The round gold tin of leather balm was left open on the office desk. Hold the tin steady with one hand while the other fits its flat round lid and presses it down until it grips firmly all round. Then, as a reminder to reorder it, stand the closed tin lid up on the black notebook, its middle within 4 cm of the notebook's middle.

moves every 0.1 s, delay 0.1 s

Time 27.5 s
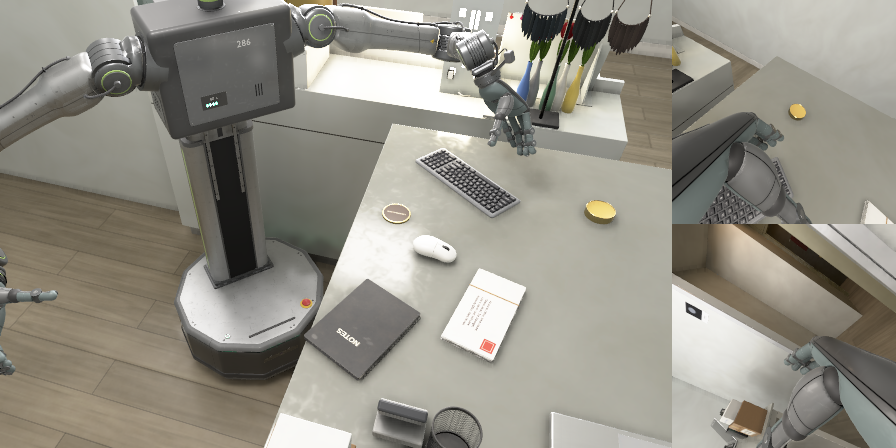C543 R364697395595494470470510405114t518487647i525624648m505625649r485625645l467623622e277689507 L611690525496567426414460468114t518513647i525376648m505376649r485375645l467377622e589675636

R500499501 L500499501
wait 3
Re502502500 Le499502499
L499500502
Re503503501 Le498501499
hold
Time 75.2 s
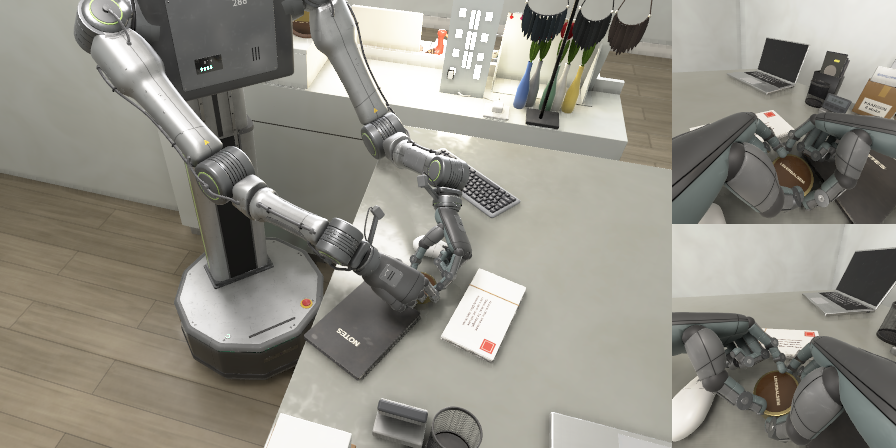C543 R548729444537583542575500433043t517515648i518598649m507554575r488551566l474550561e440685490 L553725447447573457438501579033t521479648i519411649m508446576r488449567l474451561e536712568

L498497501
L498497501
hold
hold
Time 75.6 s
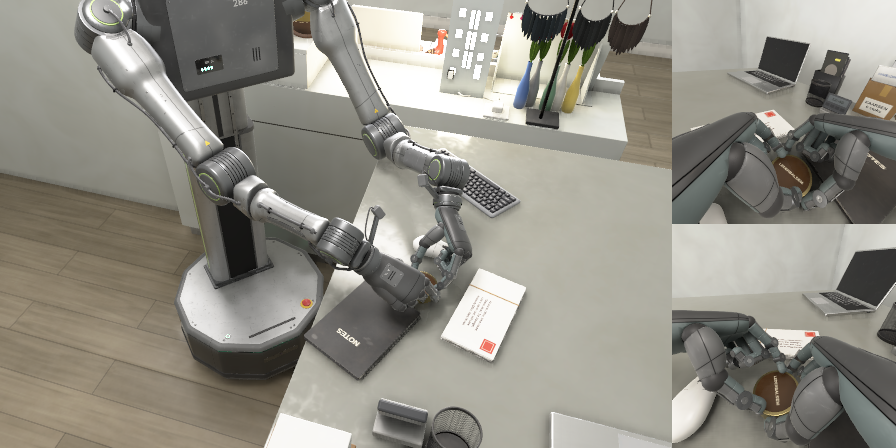C543 R548729444537583542575500433043t518515648i518598649m507554575r488551566l474550561e440686490 L553724447447573458438500578033t518479648i518410649m508446576r488449567l474451561e536712568

hold
L498497500
hold
L497497500
hold
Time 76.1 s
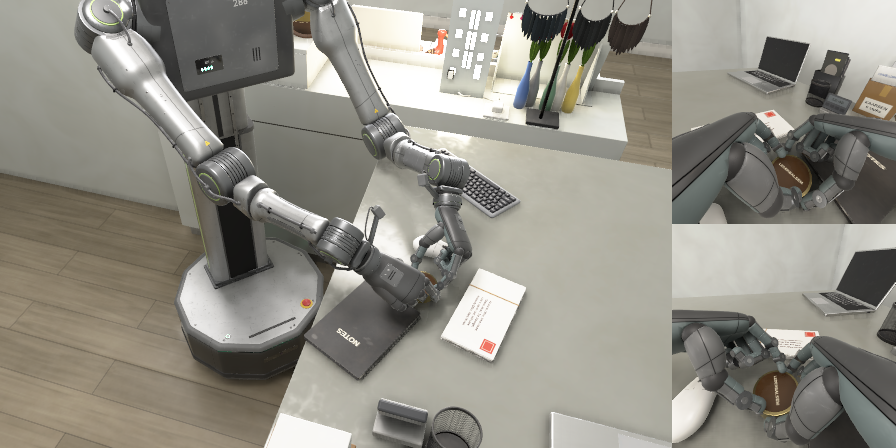C543 R548729444537583542575500433043t518515648i518597649m507554575r488551566l474550561e440686490 L553724447447573458438500578033t518479648i518410649m508446576r488449567l474451561e536712568

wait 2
Lm500500499r500499499
Lt501491499i501509499m500501502r500500502l501500502
Lt501500500i501499500m500502508r500501504l501503504
Lt500507500i500493500m500500509r500501507l501502508
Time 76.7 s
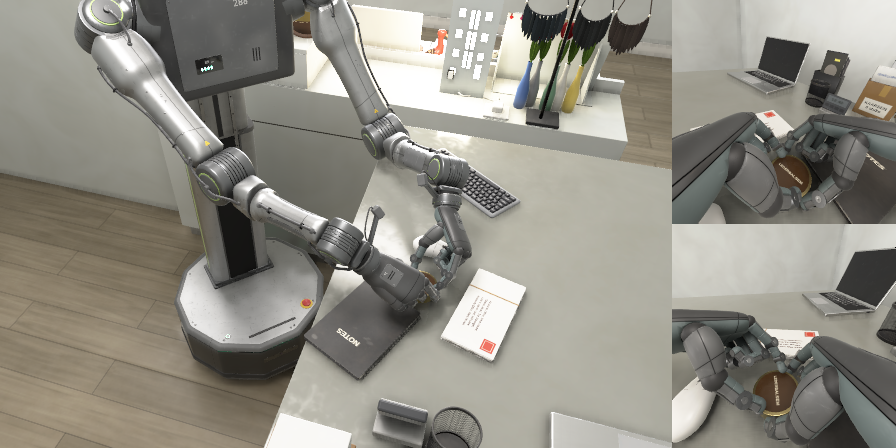C543 R548729444537583542575500433043t518514648i518597649m507554575r488551566l474550561e440686490 L552724447447573458438500578033t518479648i517410649m508446576r488449567l474451561e536712568

Lt500508500i500492500m500500507r500501505
Lm500500506l500500505
L499499501i500495500r500500502
Lr500500502
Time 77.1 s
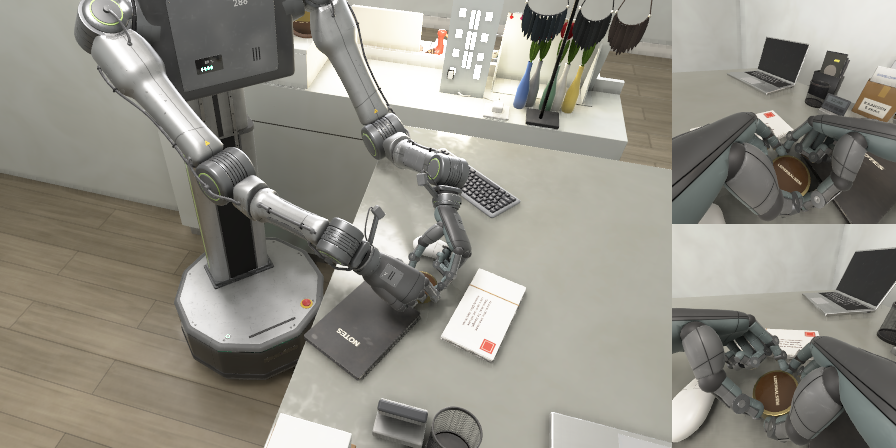C543 R548729444537583542575500433043t518515648i518598649m507554575r488551566l474550561e440686490 L552723447446573458438500579041t517486648i518406649m508448586r488451574l474453569e536712568

Li500495500r500500502l501500501
Li500494500r500501502
L499497501
L501491502
R498497501 L505482505i500494499r500501501
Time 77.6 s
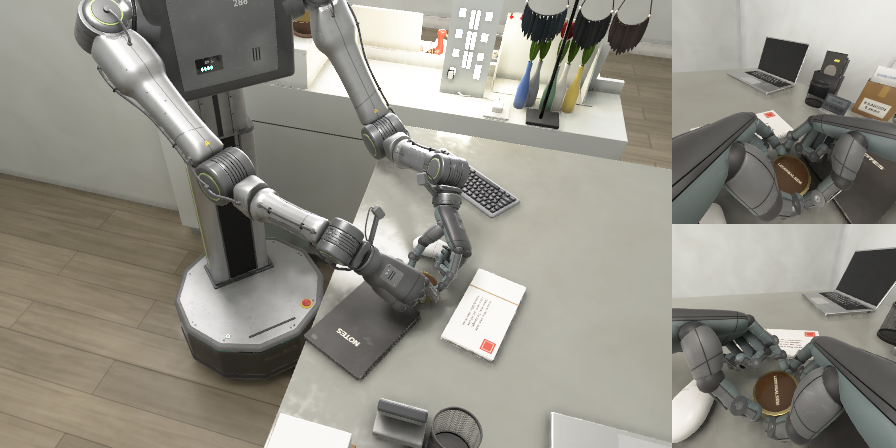C543 R548729444537583542575500433043t518515648i518598649m507554575r488551566l474550561e440686490 L552723448446573458438500579043t518487648i518404649m508448588r488451577l475453571e536712568

R497489501 L511471509
R496480500 L517464515500500501500t500502500
R490469495 L525459522498500503500t500505500i500497501
R481461488 L533458529496500505500t500509500i500494501
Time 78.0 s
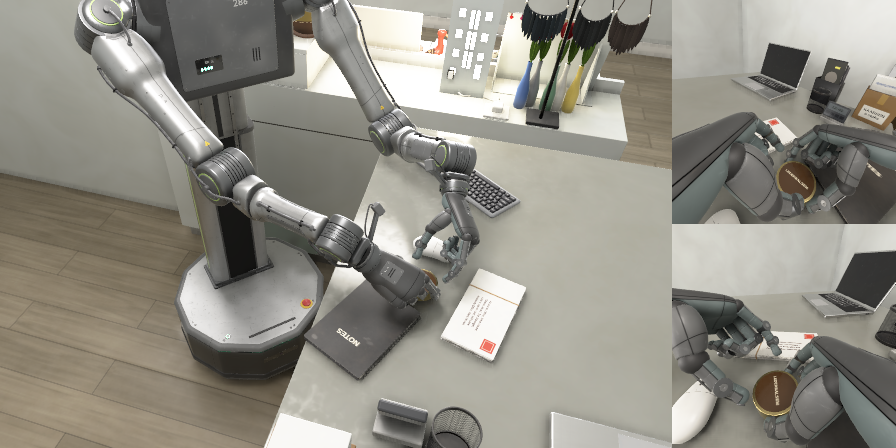C543 R548726444537583542575500433043t518514648i518597649m507554575r488551566l474550561e440686490 L557714451446573457438500578047t518488648i518398648m508448588r488452578l475453571e541709569

R470458479 L539459533495500506500t500511500i500492501
R460460472 L540460535494500507500i500494500
R452470465 L536465531495500506500
R447483461 L530471526496501505500
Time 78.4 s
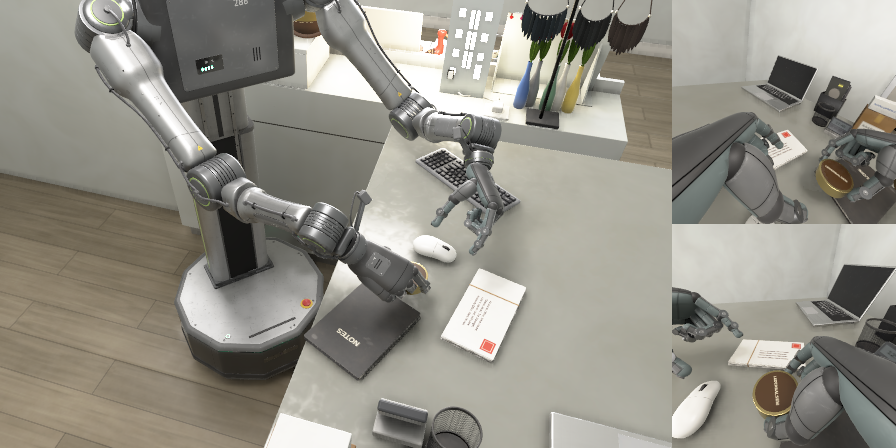C543 R539713437537583541574500433043t518514648i518597649m507554575r488551566l474550561e435687486 L570701461442566453438500578062t518499648i518390650m508448588r488452578l475453571e556703579

R445502461 L522478519497501504500
R448517463 L515484513498500503500
R457527470t500516498 L508490508
R469530478 L503495505499500501500
